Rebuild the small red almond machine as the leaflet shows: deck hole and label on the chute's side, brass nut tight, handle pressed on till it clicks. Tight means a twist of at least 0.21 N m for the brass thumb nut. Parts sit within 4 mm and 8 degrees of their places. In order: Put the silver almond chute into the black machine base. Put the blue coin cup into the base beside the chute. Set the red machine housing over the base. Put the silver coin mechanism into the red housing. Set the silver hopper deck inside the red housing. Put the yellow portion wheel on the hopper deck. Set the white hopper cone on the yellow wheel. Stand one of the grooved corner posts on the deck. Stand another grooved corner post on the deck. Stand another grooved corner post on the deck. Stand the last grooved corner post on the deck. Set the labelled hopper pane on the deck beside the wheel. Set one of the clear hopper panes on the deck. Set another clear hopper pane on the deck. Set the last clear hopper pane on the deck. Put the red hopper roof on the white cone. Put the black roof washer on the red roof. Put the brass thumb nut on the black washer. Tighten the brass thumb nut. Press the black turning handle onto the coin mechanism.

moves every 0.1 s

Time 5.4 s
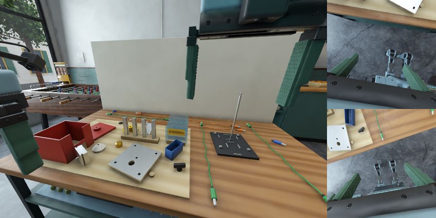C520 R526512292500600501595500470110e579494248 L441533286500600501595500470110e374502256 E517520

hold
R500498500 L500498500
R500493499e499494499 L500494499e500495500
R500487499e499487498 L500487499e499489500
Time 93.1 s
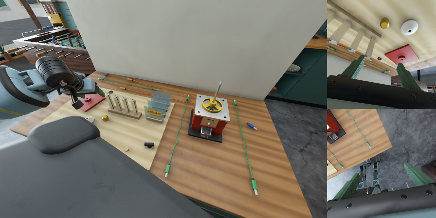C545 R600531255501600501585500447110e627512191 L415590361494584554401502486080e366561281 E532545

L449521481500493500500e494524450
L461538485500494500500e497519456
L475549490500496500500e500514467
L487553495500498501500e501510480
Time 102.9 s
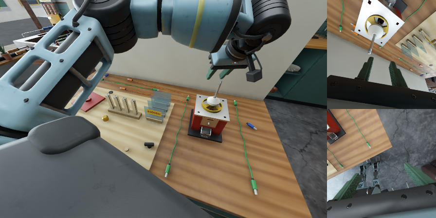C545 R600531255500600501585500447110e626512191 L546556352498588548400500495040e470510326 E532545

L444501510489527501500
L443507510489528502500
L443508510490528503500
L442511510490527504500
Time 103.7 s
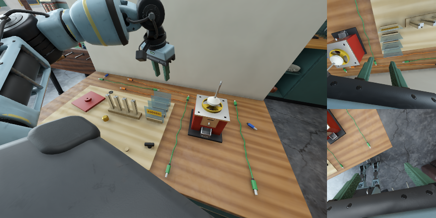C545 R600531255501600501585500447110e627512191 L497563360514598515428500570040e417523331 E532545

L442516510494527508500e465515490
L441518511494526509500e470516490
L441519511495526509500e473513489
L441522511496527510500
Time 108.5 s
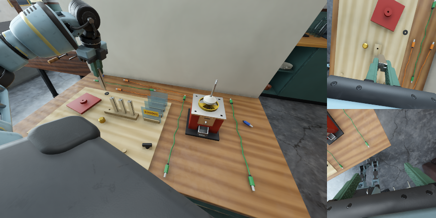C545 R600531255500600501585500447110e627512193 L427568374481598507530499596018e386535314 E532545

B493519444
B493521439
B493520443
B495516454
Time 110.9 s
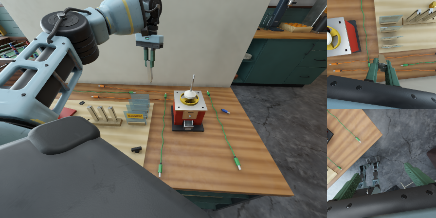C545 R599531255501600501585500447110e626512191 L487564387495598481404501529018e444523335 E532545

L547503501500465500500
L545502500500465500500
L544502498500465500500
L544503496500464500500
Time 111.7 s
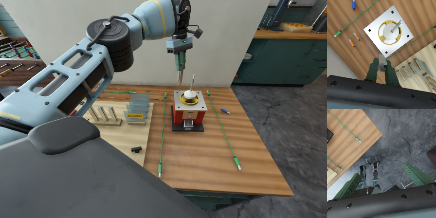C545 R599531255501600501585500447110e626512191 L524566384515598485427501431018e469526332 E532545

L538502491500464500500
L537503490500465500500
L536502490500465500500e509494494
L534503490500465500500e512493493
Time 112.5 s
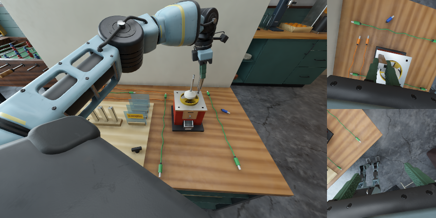C545 R600531255501600501585500447110e626512191 L548571378521598500499500400018e477524328 E532545

hold
hold
hold
hold
L500505500
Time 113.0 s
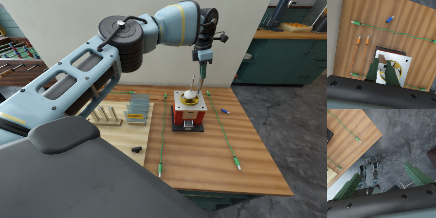C545 R600531255501600501585500447110e627512191 L548571378521598500499501400018e477524329 E532545

L500509500
L500512500
L500511501
L500511500
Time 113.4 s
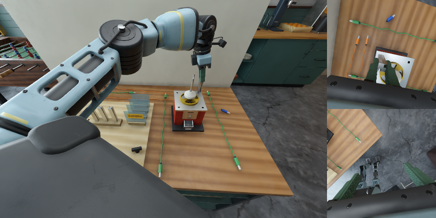C545 R600531255501600501585500447110e627512191 L548576378522598500499500400018e476526329 E532545

L500509500
L500506500
hold
hold
hold
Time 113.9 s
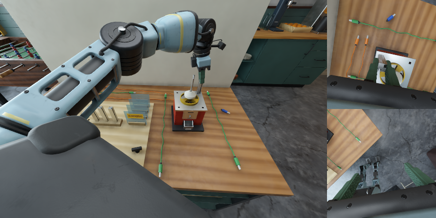C545 R600531255501600501585500447110e627512191 L548578378522598500499501400018e476527330 E532545

L500502500500499500512
hold
L500501500500500500500
hold
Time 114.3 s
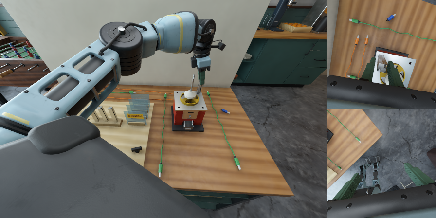C545 R600531255501600501585500447110e627512191 L548578378522598500500500400030e476527330 E532545

L500494500
L500485500
L500476500
L500474500
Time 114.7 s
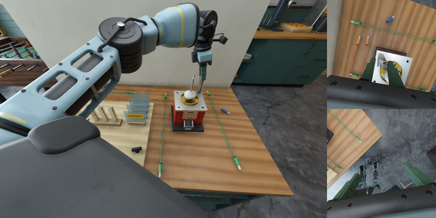C545 R600531255501600501585500447110e627512191 L548571378522598500500500400030e477525329 E532545

L494475500500500500510
L483477502500500501500
L467485504500500502500
L452501505500501503500
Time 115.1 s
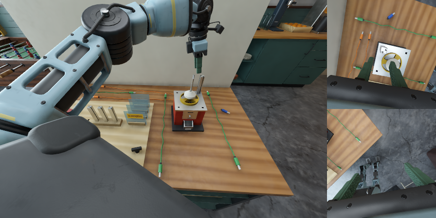C545 R600531255500600501585500447110e626512191 L538564379520598501499501400040e470520330 E532545

L442512505500501503500
L440515504499501503500
L441514503499500503500
L442513501500500503500
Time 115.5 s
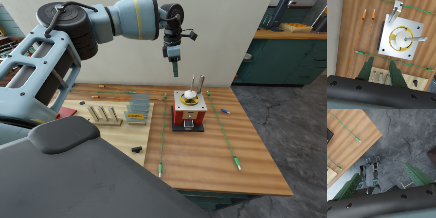C545 R600531255500600501585500447110e627512191 L513570380516599500499500400040e445519334 E532545

L442512499500501503500
L441512497
L441512494499500503500e450504491
L440512492500500503500e451504488
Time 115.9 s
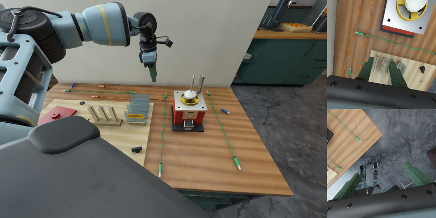C545 R600531255501600501585500447110e627512191 L487576378512599500498500400040e423521332 E532545

L442511490500501503500
L442512488
L443511486500500503500
L442512484499500503500
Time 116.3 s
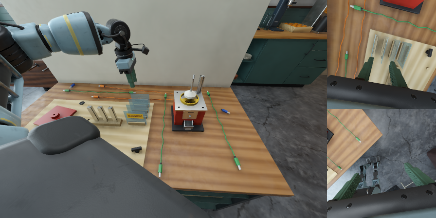C545 R599531255501600501585500447110e627512191 L462580373509600501497501400040e401526325 E532545

L444511482499501503500
L445511480500501503500
L445511478
L445511476500500503500
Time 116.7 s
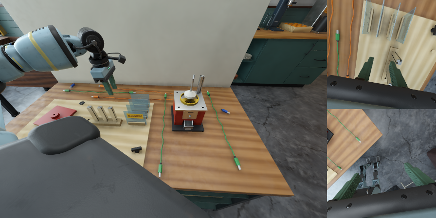C545 R599531255500600501585500447110e626512191 L438586364506600501496501400040e382537312 E532545

L446511475
L448511474499501503500
L454513476499501503500e477524463
L465516481
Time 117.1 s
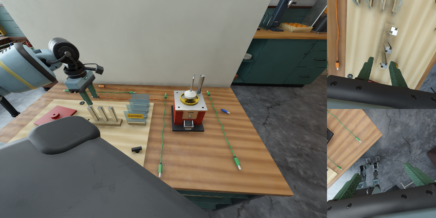C545 R600531255501600501585500447110e627512191 L418591353503600500496500400040e371551296 E532545

L478514488500500502500
L491508495
hold
hold
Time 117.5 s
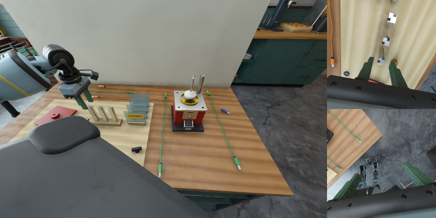C545 R600531255501600501585500447110e627512191 L414595351501600500495501400040e368554290 E532545

hold
L500510500
L500520500
L500524500
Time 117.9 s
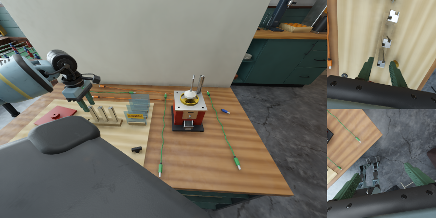C545 R600531255501600501585500447110e627512191 L414600351501600500495500400040e368554290 E532545

L500522501
L500513500500499500500
L500504500
hold
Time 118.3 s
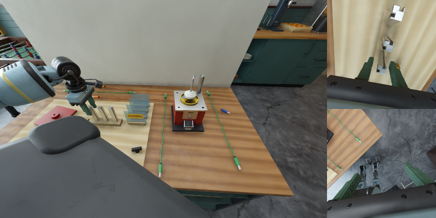C545 R600531255501600501585500447110e627512191 L414605351501600500496500400040e368554290 E532545

L500500500500500500460
hold
hold
hold
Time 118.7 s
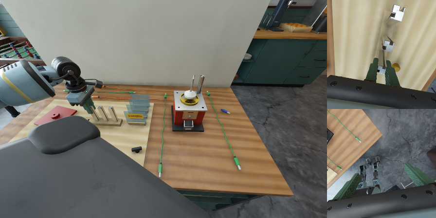C545 R600531255501600501585500447110e627512191 L414605351501600500496500400018e368554290 E532545

hold
hold
L500494500
L500488500
L500484500e500502500
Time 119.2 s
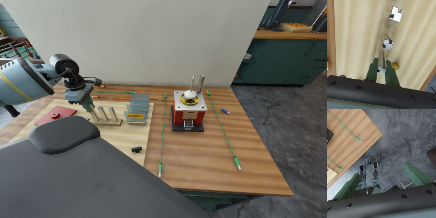C545 R600531255501600501585500447110e627512191 L414601351501600500496500400018e368554290 E532545

L500481500e501502502
L500469501e502499505
L501455501500501500500e503494508
L504444501501502501500e505486514
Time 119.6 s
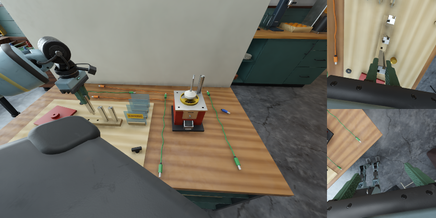C545 R600531255501600501585500447110e627512191 L414586351501600501495501400018e369553292 E532545

L507442502501503501500
L509456503501503501500
L509471503502504500500
L509481503502504501500
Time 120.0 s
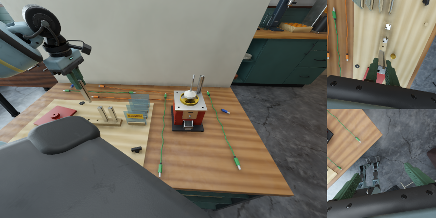C545 R600531255501600501585500447110e626512191 L418569352500600503490503401018e371547298 E532545

L510482503502504501500
L510481504502504501500
L518484506504508501500
L537492511507515501500
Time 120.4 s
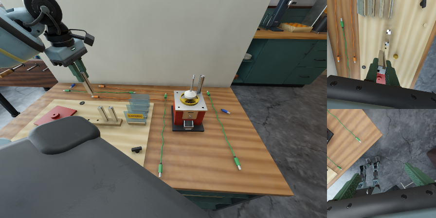C545 R600531255501600501585500447110e627512191 L424562354499600508480508402018e375543303 E532545

L554500516510522502500
L561504518510525502500
L562505517509525501500
L561505517507525501500
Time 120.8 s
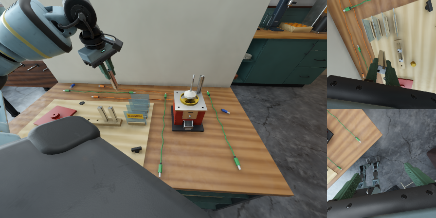C545 R599531255501600501585500447110e626512191 L450563362501598522447519418018e384536313 E532545

L561505516505525501500e535490530
L562505516503525501500
L562505515501525502500
L562504515498526503500
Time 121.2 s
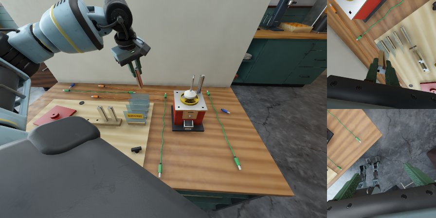C545 R599530255501600501585500447110e626512191 L476564368507597523420519443018e401531326 E532545

L561506514496525504500
L561506514494525504500
L560505513493525505500
L558505513492524506500
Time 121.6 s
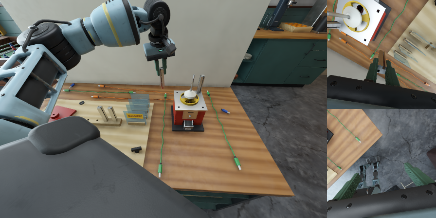C545 R599531255501600501585500447110e626512191 L502566374506599511403508475018e427528335 E532545

L553506512492523505500
L544511509493519504500
L532513507495514504500
L516509504497507502500
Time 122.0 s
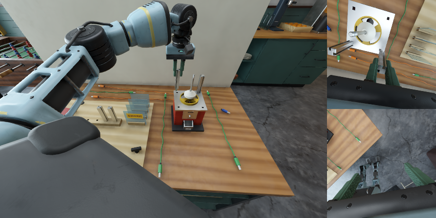C545 R599531255501600501585500447110e626512191 L519570378501600500400501500018e453529336 E532545

L505503502
hold
L499500500
L499501500
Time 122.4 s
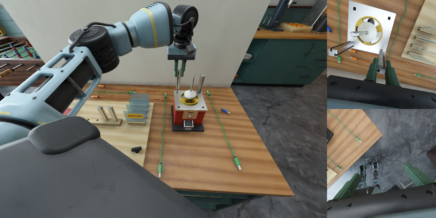C545 R599531255501600501585500447110e626512191 L519571378501600500400501500018e456529336 E532545

L500505500
L500509499501501500500
L499511499
L499511500
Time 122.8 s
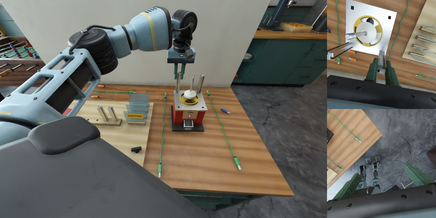C545 R599531255501600501585500447110e626512191 L519575378501600501400501501018e454531336 E532545

L499511500
L500510501
hold
hold
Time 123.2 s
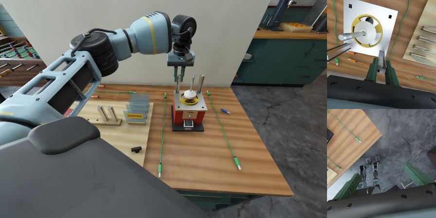C545 R599531255501600501585500447110e626512191 L519577378501600501400501501018e454533337 E532545

L499502500
hold
hold
L499502500500500501512
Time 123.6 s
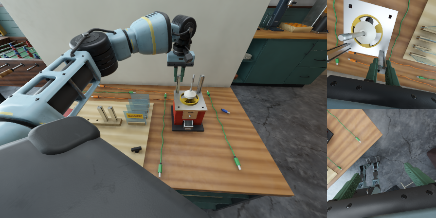C545 R599531255501600501585500447110e626512191 L519577378501600501400501501019e454533337 E532545

hold
hold
L501499500
L501497500
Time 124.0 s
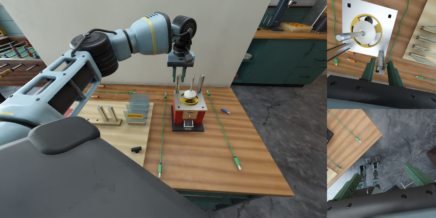C545 R599531255501600501585500447110e626512191 L519578378501600501400500501030e454533337 E532545

L500488500
L500479500
L500474500
L498475499500501500510
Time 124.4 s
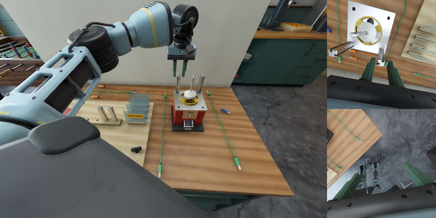C545 R599531255501600501585500447110e626512191 L519569378501600501400501501030e455529336 E532545

L489476497500505500500
L477481494500511500500e475488500
L461495489500519500500
L449510486500525500500
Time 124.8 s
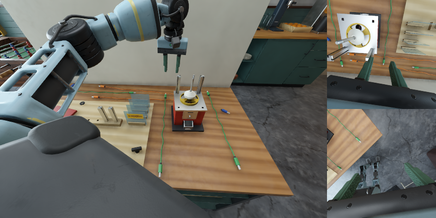C545 R600531255501600501585500447110e626512191 L507565374501600501402501522040e445526336 E532545

L444519484499527500500
L444518484499527500500
L445517484499527500500
L445517484499527501500
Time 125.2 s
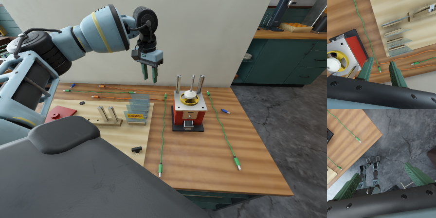C545 R600531255500600501585500447110e627512191 L483572368501600501419500558040e419532334 E532545

L445518484499527501500
L445518484500527500500
L445517484500527500500
L445516484499527500500
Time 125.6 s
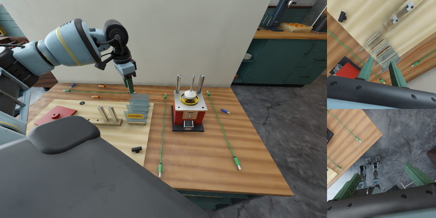C545 R600531255500600501585500447110e627512191 L460580361501600501448499585040e396538324 E532545

L446517484499527501500
L446517485500527501500
L445517485500528500500
L447518485499527500500
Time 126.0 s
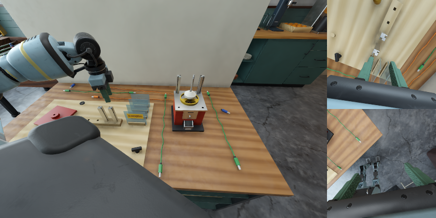C545 R600531255500600501585500447110e627512191 L436588354501600501486499599040e378543308 E532545

L457519487499521500500
L470519491500515501500
L486512496
L496504499500502500500
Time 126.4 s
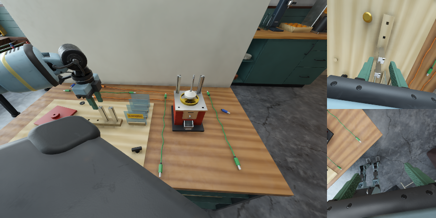C545 R600531255501600501585500447110e627512191 L426594351501600501504499600040e371545297 E532545

hold
hold
L501510500
L501521500
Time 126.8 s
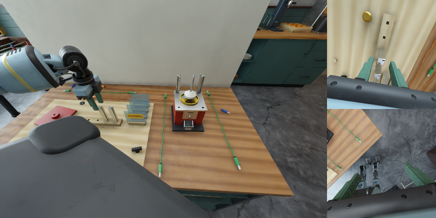C545 R600531255501600501585500447110e627512191 L426597351501600501504499600040e371545297 E532545

L501525500
L501522500
L500514500
L500505500500500500500
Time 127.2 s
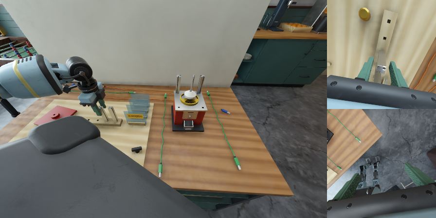C545 R600531255501600501585500447110e627512191 L426604351501600501504499600040e371545297 E532545

hold
L500500500500500500460
hold
hold
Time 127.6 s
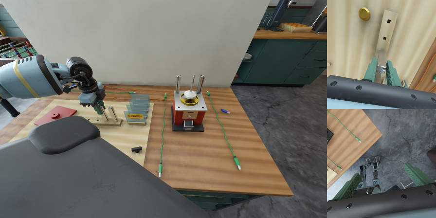C545 R600531255501600501585500447110e627512191 L426604351501600501504499600018e371545297 E532545

hold
hold
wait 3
L500494500e499503500
L500487500e499502500
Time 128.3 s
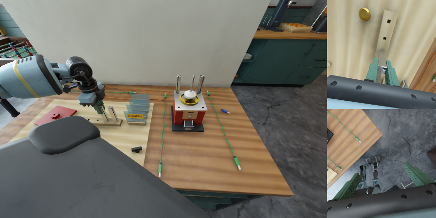C545 R599531255501600501585500447110e626512191 L426603351501600501504499600018e371545297 E532545

L500484500e499501500
L500481500e500499501
L501469500e501499503
L503453501500499500500e504498506
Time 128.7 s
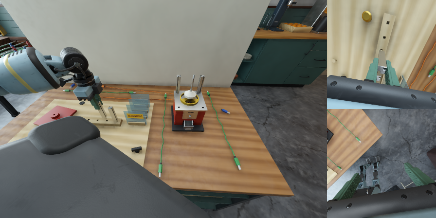C545 R599531255501600501585500447110e627512191 L426594351501600501504499600018e371545297 E532545

L505442500500498500500
L509439500499497501500
L518441500499493501500
L530448500500489500500
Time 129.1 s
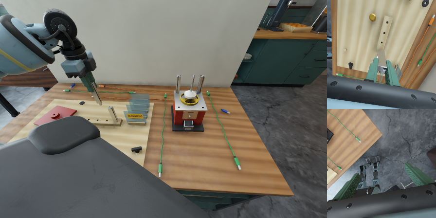C545 R599531255501600501585500447110e627512191 L430569350501600500498500600018e376542304 E532545

L545468500500483500500
L558488499500478500500e532483534
L564499499500476500500e536483533
L564500500500476500500e540485531
